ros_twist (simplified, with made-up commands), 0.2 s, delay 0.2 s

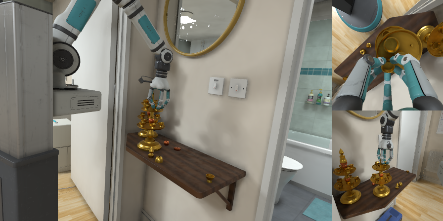R 472 -180 241, 3 9 -100, 91 -41 -1, 26, tips 0 -20 147, 21 -7 146, 13 18 146, -13 18 146, -20 -6 147. Base. Camera -397 -694 384, 87 46 -16, 48 -87 9

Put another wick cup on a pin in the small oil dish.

twist: {linear: {x: 0.000, y: 0.000, z: 0.000}, angular: {x: 0.00, y: 0.00, z: 0.00}}
gripper: {position: 0.029}
thumb: {thumb_x: 0.000, thumb_y: -0.005, thumb_z: 0.000}
index: {index_x: 0.005, index_y: 0.000, index_z: 0.000}
middle: {middle_x: 0.000, middle_y: 0.005, middle_z: 0.000}
ring: {ring_x: -0.001, ring_y: 0.006, ring_z: 0.002}
little: {little_x: -0.005, little_y: 0.000, little_z: 0.000}
cmd_vel: {linear: {x: 0.000, y: 0.000}, angular: {z: 0.00}}
